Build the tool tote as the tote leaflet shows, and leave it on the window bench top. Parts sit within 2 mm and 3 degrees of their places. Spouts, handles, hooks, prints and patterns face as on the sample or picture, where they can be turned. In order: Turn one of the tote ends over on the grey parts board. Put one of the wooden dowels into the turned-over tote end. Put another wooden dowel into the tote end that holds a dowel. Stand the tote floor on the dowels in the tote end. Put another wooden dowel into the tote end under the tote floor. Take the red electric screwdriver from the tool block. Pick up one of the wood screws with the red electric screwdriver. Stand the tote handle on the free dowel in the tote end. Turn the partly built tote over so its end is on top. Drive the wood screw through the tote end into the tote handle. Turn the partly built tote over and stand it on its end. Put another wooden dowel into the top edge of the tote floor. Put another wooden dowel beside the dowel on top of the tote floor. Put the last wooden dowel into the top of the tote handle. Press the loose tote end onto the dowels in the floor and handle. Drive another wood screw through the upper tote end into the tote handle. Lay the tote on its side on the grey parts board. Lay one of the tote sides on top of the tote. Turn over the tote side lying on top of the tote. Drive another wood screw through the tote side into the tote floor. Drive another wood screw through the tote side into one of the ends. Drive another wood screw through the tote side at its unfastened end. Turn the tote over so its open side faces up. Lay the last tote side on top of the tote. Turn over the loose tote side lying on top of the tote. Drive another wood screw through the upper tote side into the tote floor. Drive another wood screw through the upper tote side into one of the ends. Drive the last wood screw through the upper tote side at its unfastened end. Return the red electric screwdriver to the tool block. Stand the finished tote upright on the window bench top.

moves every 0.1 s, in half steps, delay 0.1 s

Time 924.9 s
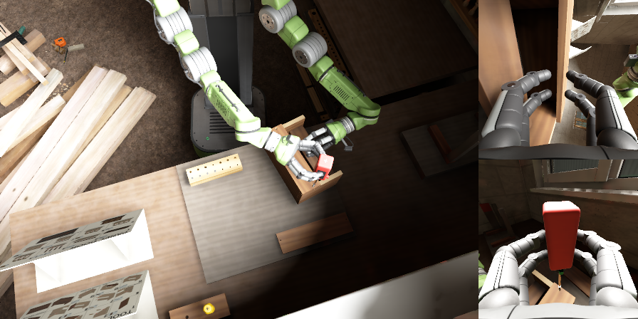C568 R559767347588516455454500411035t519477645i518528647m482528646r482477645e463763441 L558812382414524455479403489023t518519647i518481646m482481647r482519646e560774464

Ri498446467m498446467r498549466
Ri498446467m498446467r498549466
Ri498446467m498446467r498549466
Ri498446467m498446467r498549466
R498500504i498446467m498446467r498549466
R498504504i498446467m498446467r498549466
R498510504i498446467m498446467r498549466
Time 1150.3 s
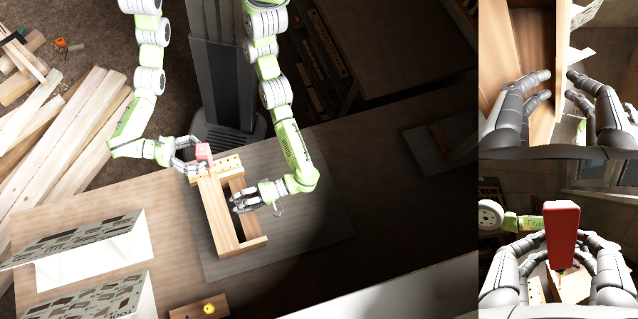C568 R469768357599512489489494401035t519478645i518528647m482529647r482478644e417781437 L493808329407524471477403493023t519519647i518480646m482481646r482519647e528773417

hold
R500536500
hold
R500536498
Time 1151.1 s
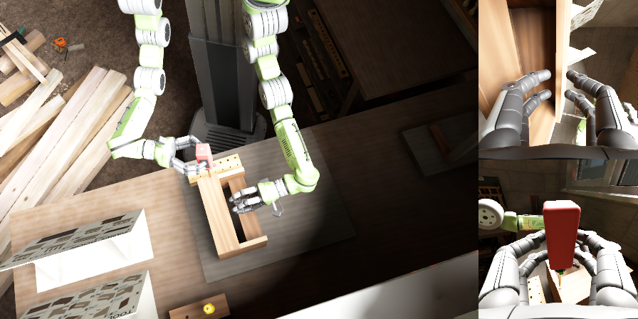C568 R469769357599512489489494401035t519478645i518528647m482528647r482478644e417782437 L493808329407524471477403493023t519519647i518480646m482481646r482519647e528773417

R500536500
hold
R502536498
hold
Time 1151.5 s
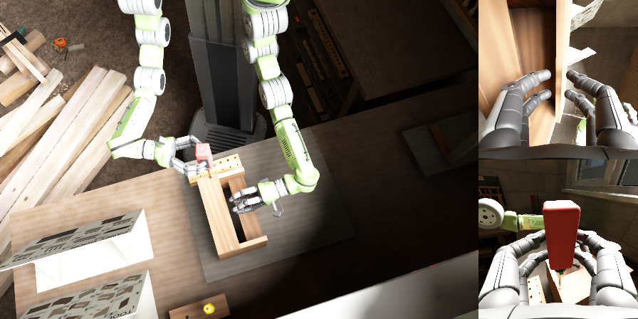C568 R469769357599512489489494401035t519478645i518528647m482529647r482478644e417782437 L493808329407524471477403493023t519519647i518480646m482481646r482519647e528773417

R500536498
hold
R500536500
R502536500
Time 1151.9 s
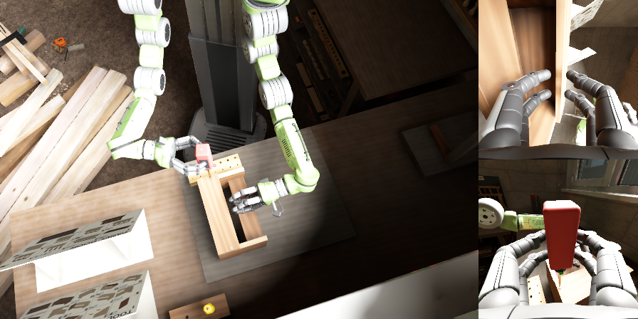C568 R468769357599512489490494401035t519478645i518528647m482529647r482478644e417782437 L493808329407524471477403493023t519519647i518480646m482481646r482519647e528773417

R502536498
hold
R500536498
R500536500
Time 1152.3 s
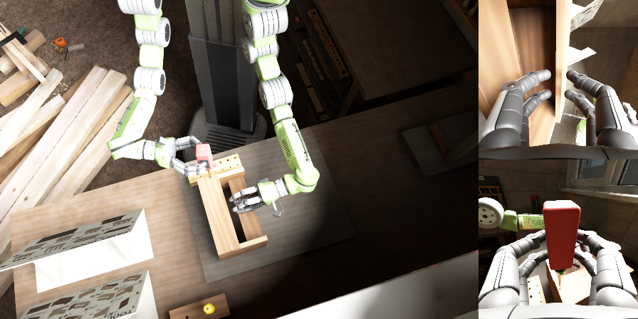C568 R469770357599512489490494401035t519478645i518528647m482529647r482478644e417782437 L493808329407524471477403493023t519519647i518480646m482481646r482519647e528773417

hold
hold
R502536498
hold
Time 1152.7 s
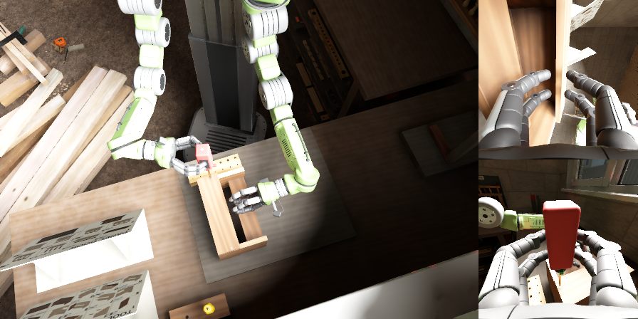C568 R469770357599512489490494401035t519478645i518528647m482529647r482478644e417782437 L493808329407524471477403493023t519519647i518480646m482481646r482519647e528773417

hold
R500536500
hold
R500536498
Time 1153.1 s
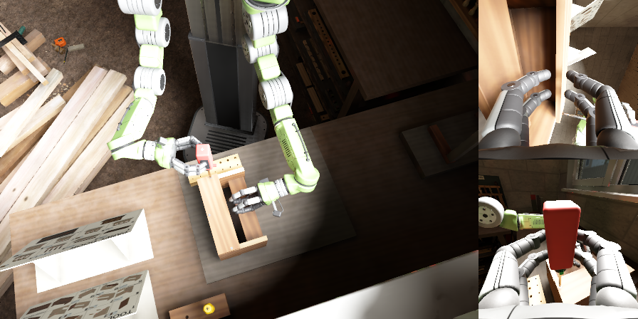C568 R469770357599512489490494401035t519478645i518528647m482529647r482478644e417782437 L493808329407524471477403493023t519519647i518480646m482481646r482519647e528773417

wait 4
R500538498
hold
R502536500
hold
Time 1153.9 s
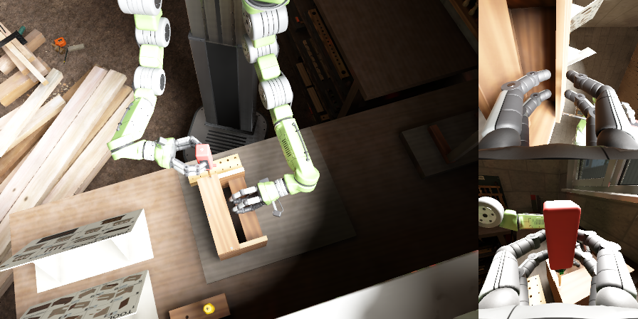C568 R468770357599512489490494401035t519478644i518528647m482529647r482478644e417782437 L493808329407524471477403493023t519519647i518480646m482481646r482519647e528773417

hold
R500536498
hold
R500538498
hold
R500536498
hold
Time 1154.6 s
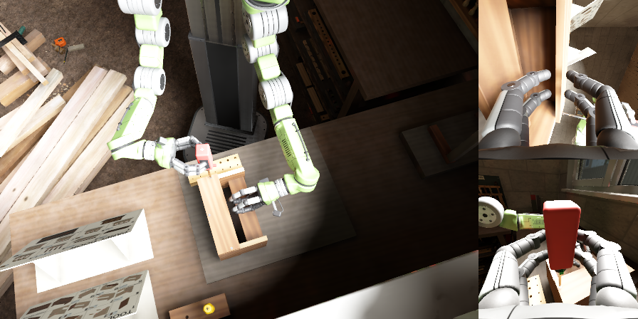C568 R469770357599512489490494401035t519478644i518528647m482529647r482478644e417782437 L493808329407524471477403493023t519519647i518480646m482481646r482519647e528773417

hold
R502536498
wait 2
R502528498
R502516498
R502496496
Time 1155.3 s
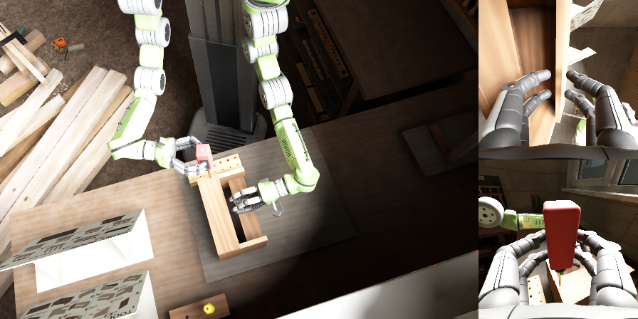C568 R469770357599512489490494401035t519478644i518528647m482529647r482478644e417782437 L493808329407524471477403493023t519519647i518480646m482481646r482519647e528773417

R502476496
R500464500
R500464506
R498480508
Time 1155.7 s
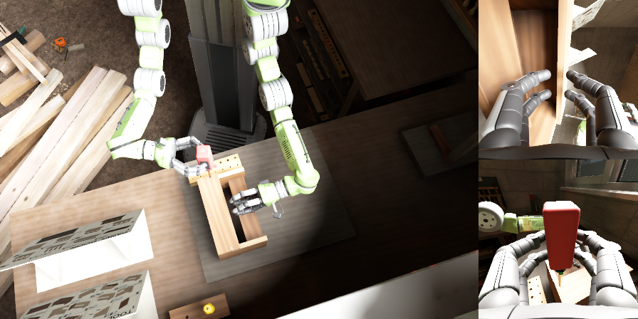C568 R469767356598514488489497401034t519478645i518528647m482528647r482478644e417781436 L493809328407524471477403493023t519519647i518480646m482481646r482519647e528773418

hold
hold
hold
hold
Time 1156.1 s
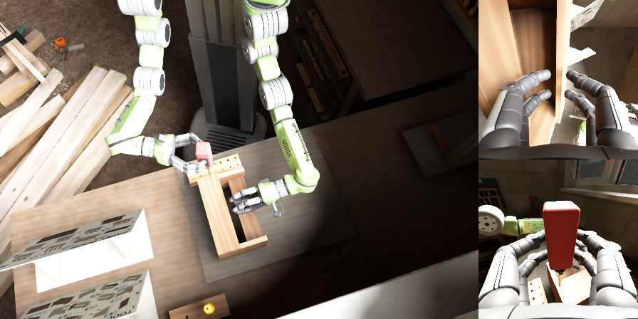C568 R469764356598514488488497401034t519478645i518528647m482528647r482478644e417780437 L494808329407524471477403493023t519519647i518480646m482481646r482519647e528773418

hold
B501500503
B502500513
B503501528
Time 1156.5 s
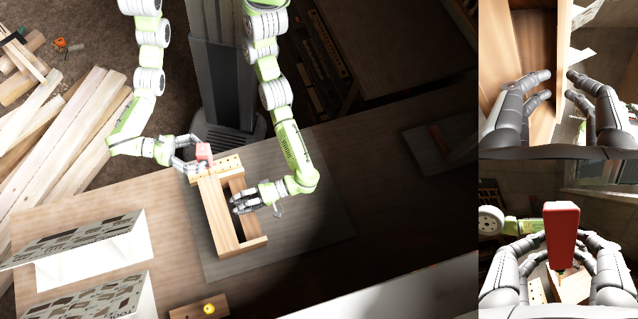C568 R469764356598514488488497401034t519478645i518528647m482528647r482478644e417780436 L494809328407524470477403493023t519519647i518480646m482481646r482519647e528773418

B504502542
B505503554
B506503564
B507503571
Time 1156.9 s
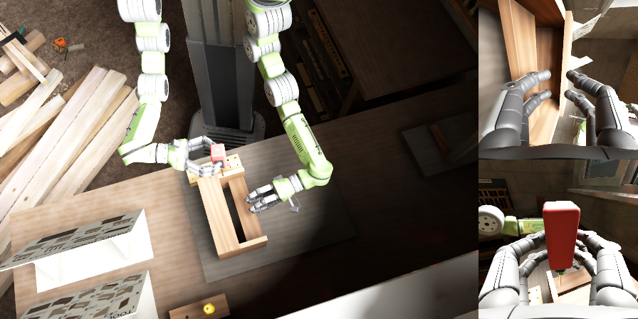C568 R483764355599514499499497400034t519478645i518528647m482528647r482478644e422780428 L511809330411524460478403491023t519519647i518480646m482481646r482519647e535773422

B508504575
B508504575
B507504573
B506503568
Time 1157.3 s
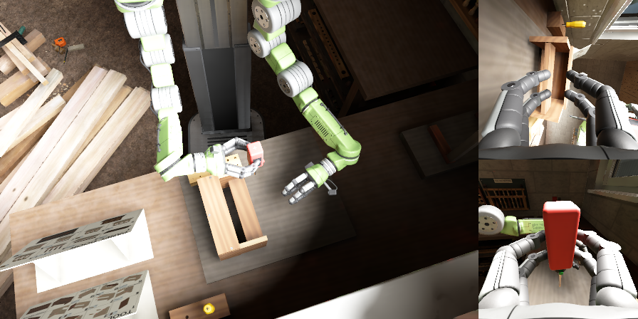C568 R507764355597514518518497402034t519478645i518528647m482528647r482478644e436780415 L539809336420524444480403487023t519519647i518480646m482481646r482519647e547773433

B506503560
B505502549
B503501536
B502501522
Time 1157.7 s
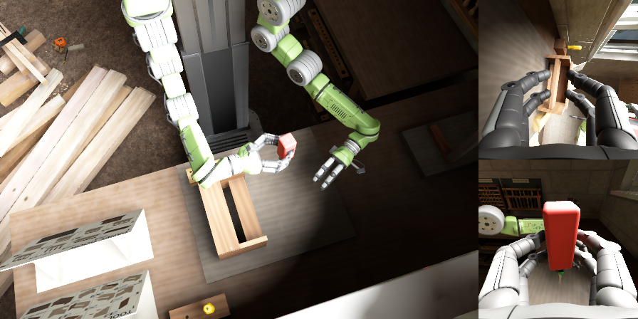C568 R533764362592514537538497408034t519478645i518528647m482528647r482478644e448780407 L568809350434524429484403483023t519519647i518480646m482481646r482519647e554773444

hold
hold
hold
hold
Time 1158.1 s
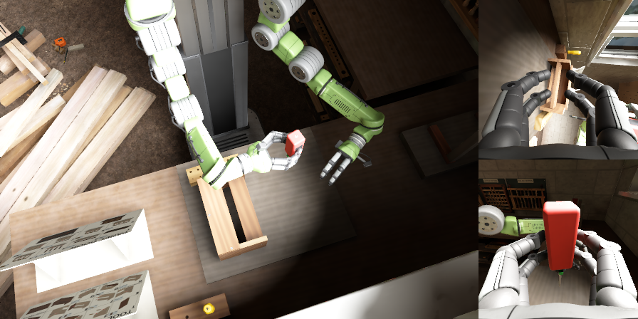C568 R538764364590514541542497409034t519478645i518528647m482528647r482478644e451780405 L573809353436524427484403482023t519519647i518480646m482481646r482519647e556773447

hold
hold
R498504502e500506498 L498504502e502506498
R498518502e500520498 L498518502e502520498
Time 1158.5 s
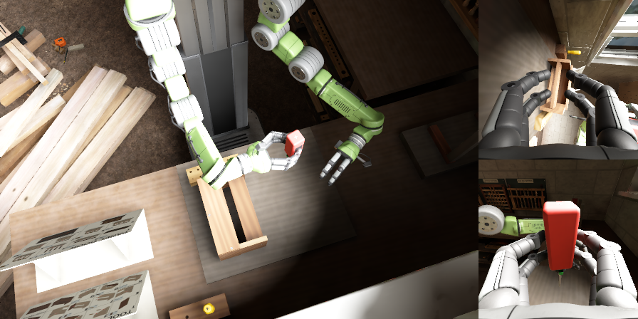C568 R538764364590514541542497409034t519478645i518528647m482528647r482478644e451780405 L573809353436524427484403482023t519519647i518480646m482481646r482519647e556773447

R496534502e500534498 L498534502e502536498
R498546502e500542500 L498548502e502544498
R498550502e500546500 L498552502e502546496
R498548502e500546498 L498548502e502546498
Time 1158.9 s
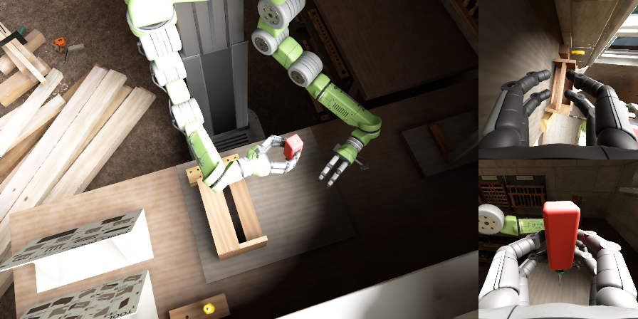C568 R538773364590514541541497409034t519478645i518528647m482528647r482478644e451786405 L573817353436524427484403482023t519519647i518480646m482481646r482519647e556779447

R496544502e500544498 L498542502e502546498
R496536502e500542496 L498538502e500544498
R498526502e502538494 L498528502e500540500
hold
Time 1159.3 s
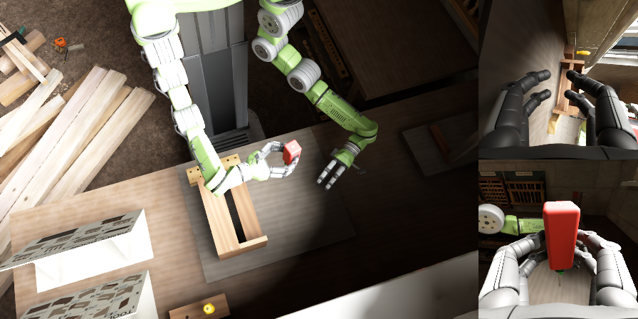C568 R538782364590514541542497409034t519478645i518528647m482528647r482478644e451796405 L573827353436524427484403482023t519519647i518480646m482481646r482519647e556789447

hold
hold
L496500502
hold
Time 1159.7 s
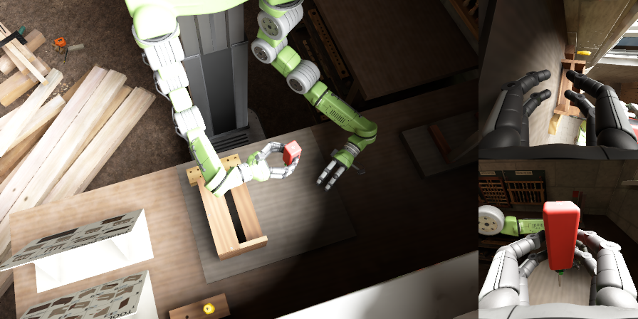C568 R538783364590514541542497409034t519478645i518528647m482528647r482478644e451799405 L573827353436524427484403482023t519519647i518480646m482481646r482519647e556792447

R496496498
R490488488i500445465r500548469
R483476470
R473460446
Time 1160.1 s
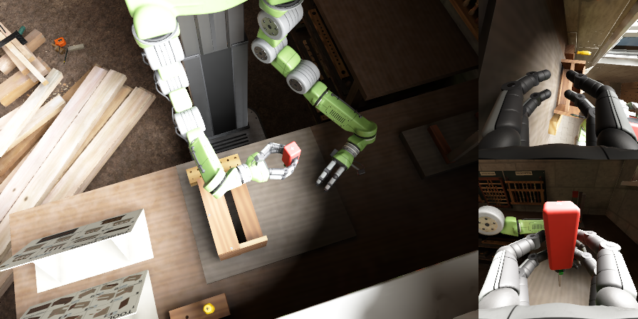C568 R537782362590514541542497409034t519478645i518528647m482528647r482478644e451798404 L573827353436524427484403482023t519519647i518480646m482481646r482519647e556792447

R461448423
R452444411500504500500
R446446407500512500500
R442452409500526500500
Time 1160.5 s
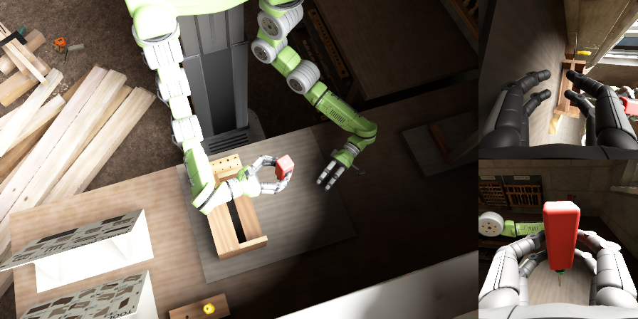C568 R530773347590514540541497409034t519478645i518528647m482528647r482478644e451790392 L573827353436524427484403482023t519519647i518480646m482481646r482519647e556792447

R438458411500540500500
R436466415500554500500
R434474415500562500500
R434482415500566500500
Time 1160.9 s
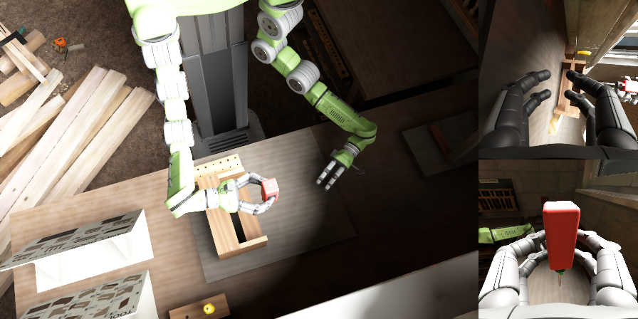C568 R516764324598514510510498401034t519478645i518528647m482528647r482478644e445787387 L573827353436524427484403482023t519519647i518480646m482481646r482519647e555792447

R432488415500568500500
R432494415500568500500
R432498413500568500500
R430504413500568500500
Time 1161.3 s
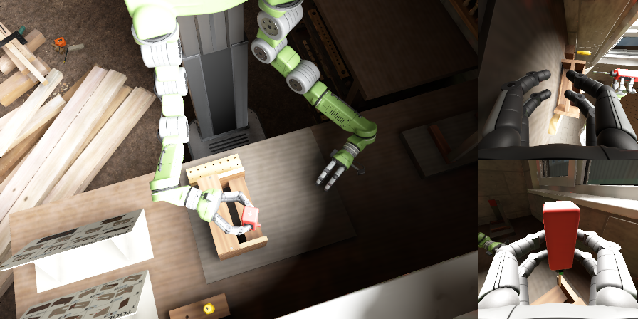C568 R503762307594515470469498405034t519478645i518528647m482528647r482478644e440791393 L573827353436524427484403482023t519519647i518480646m482481646r482519647e556792447

R430510413500566500500
R430518413498566500500
R430524413498568500500
R432530415500568500500
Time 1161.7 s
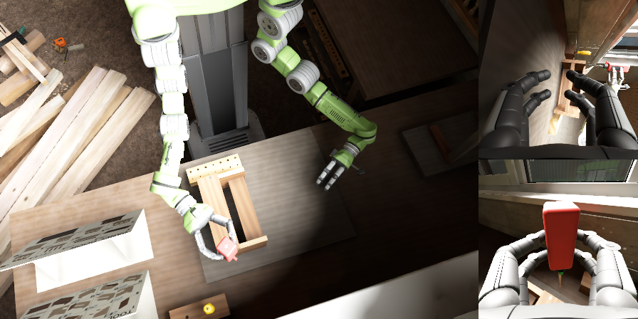C568 R486765284566516426425499433034t519478645i518528647m482528647r482478644e439793397 L573827353436524427484403482023t519519647i518480646m482481646r482519647e556792447

R434532415500566500500
R435536417498560500500
R437542417498554500500
R439546419498540500500
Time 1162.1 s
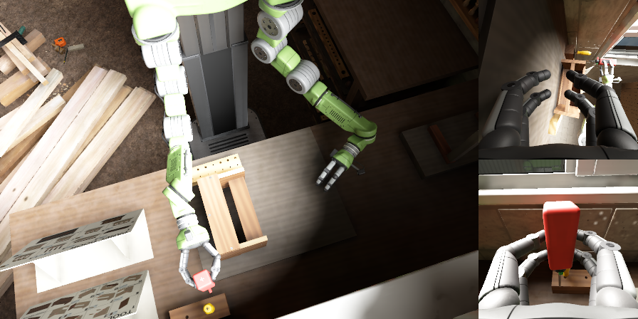C568 R471773264528517405404499472034t519478645i518528647m482528647r482478644e443793395 L573827353436524427484403482023t519519647i518480647m482481646r482519647e556792447

R443544425498526500500
R449540439
R459534451
R471526465498502502500
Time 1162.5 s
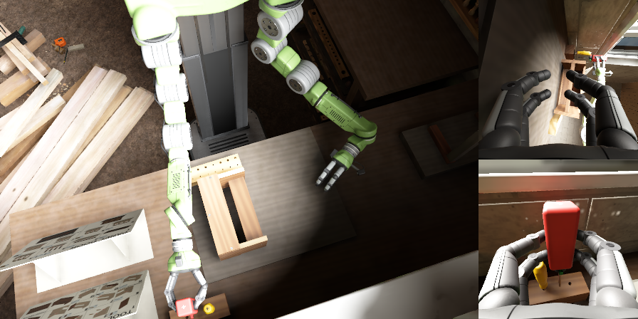C568 R460782250513516402401500487034t519478645i518528647m482528647r482478644e443790386 L573827353436524427484403482023t519519647i518480646m482481646r482519647e555792447

R480518476
R486510486
R492504492
R496502498
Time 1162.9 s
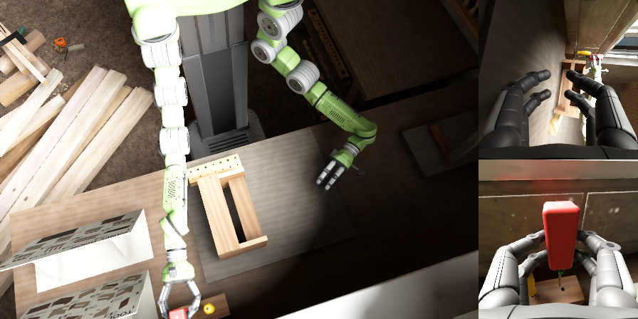C568 R455787243512516402401499488034t519478645i518528647m482528647r482478644e441788381 L573827353436524427484403482023t519519647i518480646m482481646r482519647e555792447

hold
R500496504
hold
Rm499446466r499548468
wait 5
R502494504
hold
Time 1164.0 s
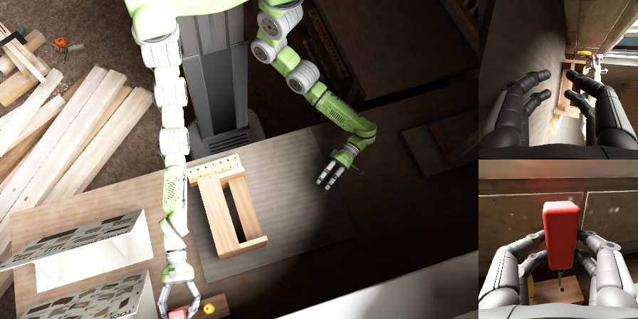C568 R455788243512516402401499488034t519478645i518528647m482528647r482478644e441788381 L573827353436524427484403482023t519519647i518480646m482481646r482519647e555792447

R500496504
hold
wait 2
R496500504
R494504504
